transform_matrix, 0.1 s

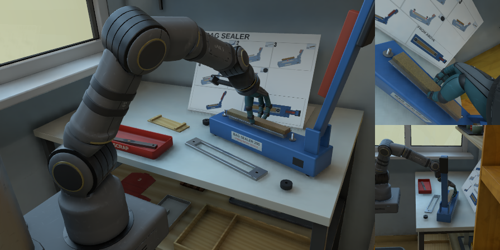R 521 -176 88, 0 -1 -100, 95 -33 0, 25, tips 12 21 105, 18 57 105, 3 60 106. Base. Camera -280 -479 484, 75 50 -43, 53 -85 -7
matrix: 0.325 0.946 0.002 0.521 0.946 -0.325 -0.010 -0.176 -0.009 0.005 -1.000 0.088; gripper: 0.025; thumb: 0.012 0.021 0.105; index: 0.018 0.057 0.105; middle: 0.003 0.060 0.106
base: 0.000 0.000 0.000

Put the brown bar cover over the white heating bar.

matrix: 0.327 0.945 -0.003 0.521 0.945 -0.327 -0.014 -0.175 -0.014 0.002 -1.000 0.081; gripper: 0.010; thumb: 0.014 0.039 0.100; index: 0.017 0.046 0.102; middle: 0.003 0.052 0.103
